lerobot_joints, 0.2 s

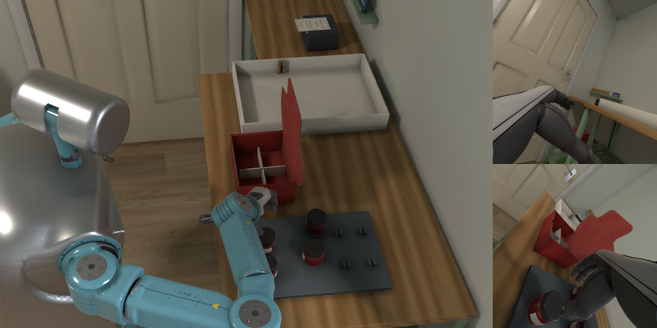R joints 101 43 -95 126 43 -57 46, 514 -72 899, 29 -3 -96, 65 74 18, 54, tips 15 12 124, 21 81 126, 5 81 126. L joints -50 21 19 95 35 53 68, 229 480 748, 95 -25 -21, -32 -85 -42, 96, tips 15 12 123, 21 -106 124, 4 -106 125. Torso joints 205. Base. Camera 138 -880 2049, 25 63 -73, 93 -36 1
{"right_j1.pos": 101.4, "right_j2.pos": 43.1, "right_j3.pos": -95.2, "right_j4.pos": 126.1, "right_j5.pos": 43.0, "right_j6.pos": -57.4, "right_j7.pos": 46.1, "right_grip.pos": 56, "right_thumb_x.pos": 15.0, "right_thumb_y.pos": 12.1, "right_thumb_z.pos": 124.3, "right_index_x.pos": 21.2, "right_index_y.pos": 81.2, "right_index_z.pos": 125.7, "right_middle_x.pos": 4.5, "right_middle_y.pos": 80.8, "right_middle_z.pos": 125.6, "left_j1.pos": -50.5, "left_j2.pos": 21.2, "left_j3.pos": 19.5, "left_j4.pos": 95.4, "left_j5.pos": 35.1, "left_j6.pos": 53.2, "left_j7.pos": 67.8, "left_grip.pos": 100, "left_thumb_x.pos": 15.1, "left_thumb_y.pos": 11.9, "left_thumb_z.pos": 123.1, "left_index_x.pos": 21.2, "left_index_y.pos": -105.6, "left_index_z.pos": 124.3, "left_middle_x.pos": 4.1, "left_middle_y.pos": -106.1, "left_middle_z.pos": 125.3, "t1.pos": 205.4, "forward.pos": 0.0, "left.pos": 0.0, "turn_left.pos": 0.0}

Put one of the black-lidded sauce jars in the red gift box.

{"right_j1.pos": 102.1, "right_j2.pos": 46.3, "right_j3.pos": -96.8, "right_j4.pos": 127.3, "right_j5.pos": 44.5, "right_j6.pos": -54.0, "right_j7.pos": 39.2, "right_grip.pos": 56, "right_thumb_x.pos": 15.6, "right_thumb_y.pos": 11.9, "right_thumb_z.pos": 124.3, "right_index_x.pos": 20.8, "right_index_y.pos": 81.8, "right_index_z.pos": 125.6, "right_middle_x.pos": 4.6, "right_middle_y.pos": 80.7, "right_middle_z.pos": 125.5, "left_j1.pos": -50.4, "left_j2.pos": 21.2, "left_j3.pos": 19.5, "left_j4.pos": 95.3, "left_j5.pos": 35.1, "left_j6.pos": 53.2, "left_j7.pos": 67.8, "left_grip.pos": 100, "left_thumb_x.pos": 15.1, "left_thumb_y.pos": 11.9, "left_thumb_z.pos": 123.1, "left_index_x.pos": 21.2, "left_index_y.pos": -105.6, "left_index_z.pos": 124.3, "left_middle_x.pos": 4.1, "left_middle_y.pos": -106.1, "left_middle_z.pos": 125.3, "t1.pos": 205.3, "forward.pos": 0.2, "left.pos": -0.1, "turn_left.pos": 0.0}
